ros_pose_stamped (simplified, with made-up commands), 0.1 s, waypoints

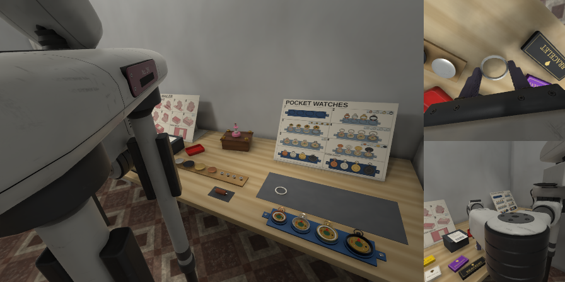R 575 1 46, 0 0 -100, -18 98 0, 52. Base. Camera -292 -298 548, 89 1 -45, -5 -99 -11
pose: {position: {x: 0.5748, y: 0.0006, z: 0.0464}, orientation: {x: 0.092, y: -0.996, z: 0.000, w: 0.001}}
gripper: {position: 0.0522}
base: {forward: 0.0000, left: 0.0000, turn_left: 0.000}

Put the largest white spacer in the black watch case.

pose: {position: {x: 0.5396, y: -0.0627, z: 0.0708}, orientation: {x: 0.091, y: -0.996, z: 0.000, w: 0.001}}
gripper: {position: 0.0494}
base: {forward: -0.0001, left: -0.0001, turn_left: 0.000}
